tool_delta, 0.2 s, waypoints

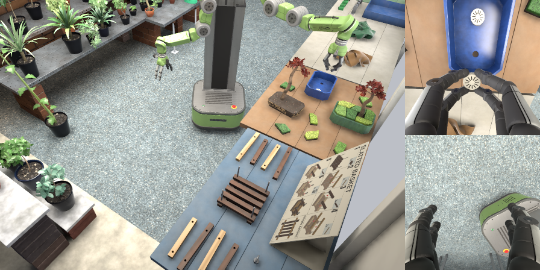R -265 1310 1847, 0 100 0, 54 0 84, 126, tips 18 -74 147, 18 74 147, -18 74 147, -18 -74 147. L 748 925 1393, 0 100 1, -86 0 50, 9, tips 19 11 146, 18 -14 146, -18 -13 147, -18 11 146. Base. Camera 1854, 2 73 68, 100 -2 0

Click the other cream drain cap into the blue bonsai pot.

R500500500500500500500t500500500i500500500m500500500r500500500 L531506513500500501491t499495498i501508497m500509497r501493497 B500500500
